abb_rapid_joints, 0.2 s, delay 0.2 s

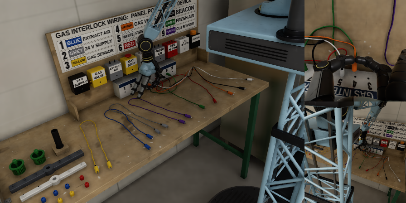R joints 24 81 31 87 -74 37 -35, 733 -33 37, 0 -8 -100, 6 100 -8, 0, tips 0 -13 158, 30 126 155, 0 9 160, -30 125 157. Torso joints 831. Base. Camera -261 834 757, 65 -55 -53, -69 -72 -9
MoveAbsJ [23.5,81.2,31.2,87.4,-74.3,36.8,-35.0], vmax, fine, tool0;
g_MoveTo 0.0;
Set_thumb [0.0,-12.8,158.0];
Set_index [30.3,126.4,155.4];
Set_middle [0.0,8.8,160.3];
Set_ring [-30.3,125.2,156.6];
Set_torso [830.7];
Set_base [0.0,0.0,0.0];

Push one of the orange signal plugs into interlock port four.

MoveAbsJ [22.9,82.9,32.2,83.3,-72.3,38.5,-38.1], vmax, fine, tool0;
Set_thumb [0.0,-11.0,156.3];
Set_index [30.3,127.1,154.9];
Set_middle [0.0,5.0,157.5];
Set_ring [-30.3,125.2,156.7];
